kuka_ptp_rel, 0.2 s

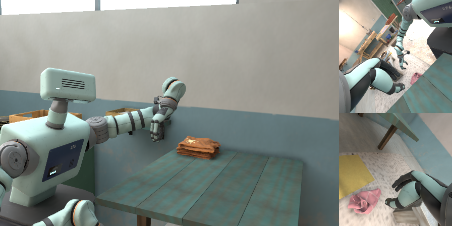R joints 39 56 -33 132 60 -93 74, 477 -174 708, -1 0 -100, 95 31 -1, 31, tips 13 18 105, 18 61 105, 3 61 105. L joints 104 70 -45 101 158 -102 3, 478 126 1044, 0 0 -100, 7 100 0, 19, tips 13 -23 105, 18 -55 105, 3 -55 105. Torso joints 108. Base. Camera 944 -900 1324, -38 91 -16, 92 39 3

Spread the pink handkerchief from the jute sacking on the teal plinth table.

R: PTP_REL {A1 -1.80, A2 -2.12, A3 -1.39, A4 -4.57, A5 -5.08, A6 5.41, A7 -3.78}
R: GRIP(30.5)
L: PTP_REL {A1 0.02, A2 0.01, A3 0.01, A4 0.07, A5 0.00, A6 0.03, A7 0.05}
L: GRIP(18.9)
